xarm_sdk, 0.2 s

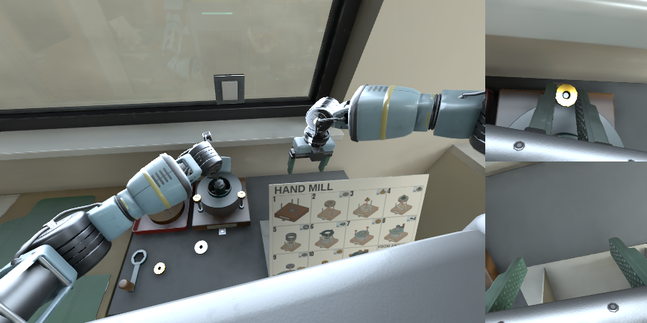R 490 -318 964, -1 -1 -100, -11 -99 1, 98. L 594 -30 922, 57 -17 -80, -28 -96 1, 23. Base. Head -12 45. Camera 104 -16 1436, 69 -15 -71, -21 -98 0
right.set_servo_cartesian([489.5, -318.0, 963.8, 179.2, 0.5, -6.5])
right.set_gripper_position(760)
left.set_servo_cartesian([593.8, -30.4, 921.6, 179.6, -36.8, -16.2])
left.set_gripper_position(178)
base.move(0.0, 0.0, 0.0)
head.move(-12.0, 44.9)

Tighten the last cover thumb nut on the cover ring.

right.set_servo_cartesian([490.1, -318.7, 963.1, 179.2, 0.4, -6.5])
left.set_servo_cartesian([595.3, -29.9, 921.5, 179.7, -37.3, -31.2])
left.set_gripper_position(255)
base.move(-0.1, -0.1, 0.0)
head.move(-11.9, 45.0)
